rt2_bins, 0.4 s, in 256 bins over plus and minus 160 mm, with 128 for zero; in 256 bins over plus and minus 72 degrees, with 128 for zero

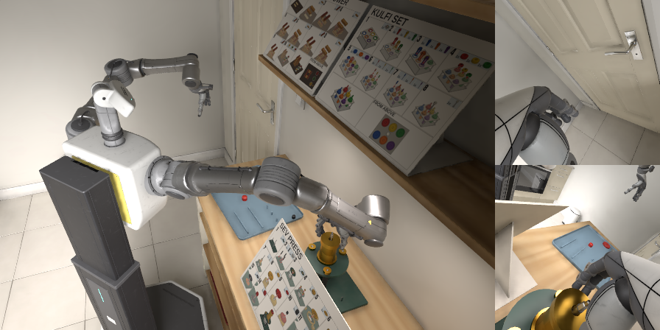R 270 -711 198, -2 1 -100, 35 94 0, 68, tips 11 7 134, 26 92 136, 7 91 135, -11 46 61. L 661 82 318, 0 0 -100, -94 -35 0, 104, tips 9 10 133, 25 -112 135, 6 -113 135, -11 -113 131. Base. Camera -556 -848 1083, 70 40 -59, 49 -87 1

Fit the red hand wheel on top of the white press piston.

0 128 129 128 128 128 128 85 128 130 128 127 128 128 128 128 128 128 127 134 128 128 128 128 128 128 0 128 128 128 128 128 128 128 128 128 128 128 128 128 128 128
